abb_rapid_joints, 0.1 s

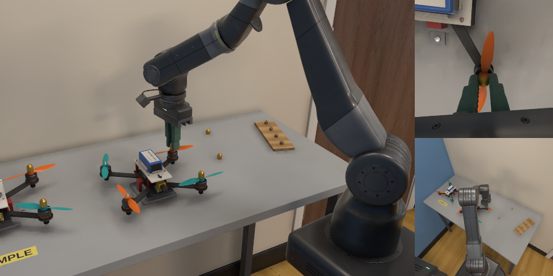R joints -31 41 82 0 57 114, 540 213 76, 0 0 -100, 99 12 0, 14. Torso joints 417. Camera -379 734 624, 74 -51 -45, -56 -83 3
MoveAbsJ [-31.1,40.7,81.8,-0.1,57.4,114.4], vmax, fine, tool0;
g_MoveTo 13.5;
Set_torso [417.3];

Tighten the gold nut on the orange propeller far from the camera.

MoveAbsJ [-31.2,40.8,81.5,0.2,57.7,144.3], vmax, fine, tool0;
g_MoveTo 0.0;
